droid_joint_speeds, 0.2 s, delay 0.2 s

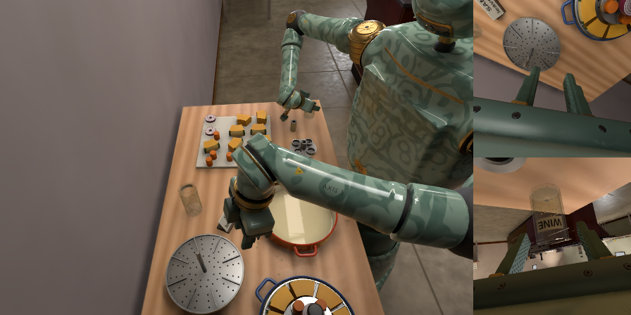R joints 76 78 -123 128 -144 124 -13, 103 -420 71, -70 -36 -62, 47 -89 -1, 69. L joints 114 28 -102 72 133 -103 74, 590 188 330, 18 0 -98, 1 100 0, 36. Torso joints 399. Base. Camera 648 454 867, -15 -65 -75, -95 30 -7

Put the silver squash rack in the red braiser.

[0.19, 0.21, 0.35, -0.03, 0.45, 0.03, 0.12, 0.37, -0.43, -0.44, 0.05, -0.65, -0.69, 0.62, -0.36, 0.67, 0.000, 0.000, 0.000, 0.00]
